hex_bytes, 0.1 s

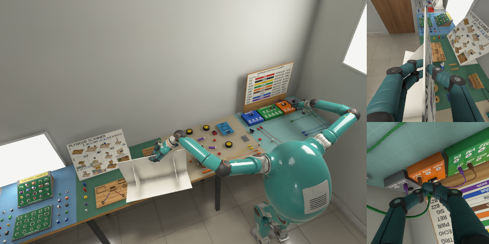R 897 1373 1688, -23 66 71, -96 -26 -7, 0, tips 0 -5 143, 12 -3 141, -12 14 148. L -284 1089 936, -78 62 -11, -16 -2 99, 0, tips 0 5 145, 12 -11 145, -12 -6 145. Base. Camera 2305, -6 66 75, 100 8 0

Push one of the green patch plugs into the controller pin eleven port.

7CE7B68257D9842631FFF800800800800800800800800800800800800800800800FFF800800800800800800800800800800800800
